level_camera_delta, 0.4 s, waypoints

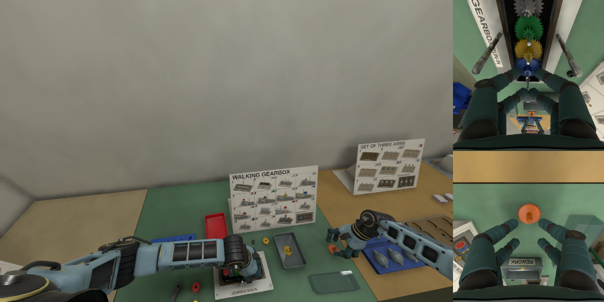R 467 728 222, -17 98 -2, 14 0 -99, 31, tips 18 -24 131, 19 23 132, -19 24 131, -19 -24 131. L 104 721 150, 38 93 3, -13 2 99, 19, tips 18 16 131, 19 -19 132, -19 -8 129, -19 8 129. Base. Camera 780, 0 66 76, 100 0 0

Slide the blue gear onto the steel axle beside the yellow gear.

R493530497500501500501i500500500m500500500r500500500 L500489500500501500505t500504500i500499500m500488502r500512502 B500500500
